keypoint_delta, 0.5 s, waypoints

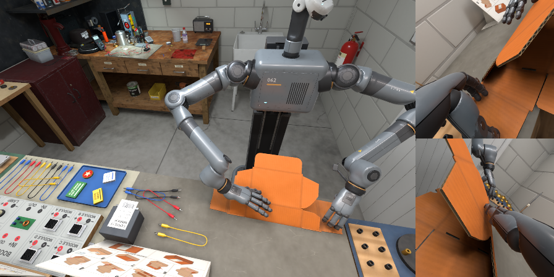R 127 808 411, 23 97 -9, 89 -25 -38, 28, tips 59 103 74, 33 142 96, 6 153 101, -22 144 97. L 468 813 363, -1 100 -1, 65 1 76, 65, tips 16 -4 123, 27 -86 125, 6 -86 124, -16 -86 121. Base. Camera 831, -3 70 71, 100 4 0

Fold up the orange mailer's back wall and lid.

R493541468502498498493501499t500500500m500500500r500500500 L503511501486501485506499507t501493501i500500500m500500500r500500500
